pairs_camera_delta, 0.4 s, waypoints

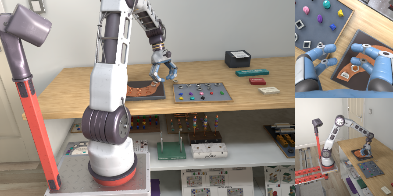R 88 -82 1173, 22 96 17, -86 28 -42, 31, tips 18 -23 130, 18 24 130, -18 24 131, -18 -24 131. Base. Camera 518, -5 -89 -45

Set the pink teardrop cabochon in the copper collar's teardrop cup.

position x=+150 y=+34 z=-47 rotation rx=-0.8 ry=+1.3 rz=+1.0 grip=+1 thumb thumb_x=+0 thumb_y=+1 thumb_z=+0 index index_x=+0 index_y=+0 index_z=+0 middle middle_x=+0 middle_y=+0 middle_z=+0 ring ring_x=+0 ring_y=+0 ring_z=+0 | base forward=+0 left=+0 turn_left=+0.0
